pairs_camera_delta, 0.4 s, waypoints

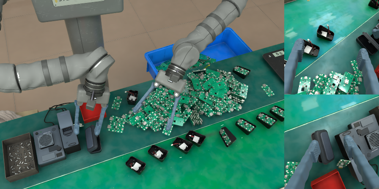R -188 119 927, -23 86 46, -95 -9 -31, 52. L 35 81 930, -45 89 6, -87 -45 19, 112. Camera 940, 3 -58 -82

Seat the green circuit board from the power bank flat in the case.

R: position x=+0 y=+0 z=+0 | L: position x=-114 y=+25 z=+9 rotation rx=-3.0 ry=+17.2 rz=+21.7
